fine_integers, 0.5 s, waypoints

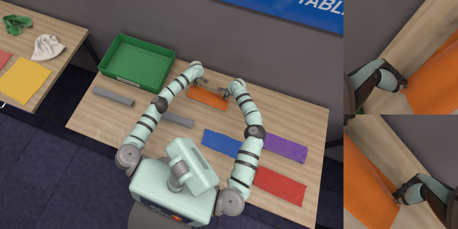R 682 -108 26, -38 0 -93, 93 0 -38, 0, tips 11 34 105, 21 39 104, 3 42 105. L 701 99 28, -37 0 -93, -93 0 37, 0, tips 10 -32 104, 16 -36 103, 4 -41 106. Base. Camera 83 13 1122, 32 13 -94, 38 -93 0
68200,-10810,2649,-20045,-20106,3926,0,1144,3388,10507,2060,3870,10441,321,4235,10530,70066,9945,2756,20056,-20158,-3907,0,1049,-3228,10447,1602,-3649,10338,393,-4116,10617,0,0,0

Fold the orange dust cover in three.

68432,-10789,2354,-20274,-20192,3808,2473,1283,2099,10414,1810,5772,10456,321,5673,10503,69926,9977,2486,20200,-20269,-3772,2246,1257,-2165,10437,1796,-5616,10570,309,-5693,10566,-1,18,-1
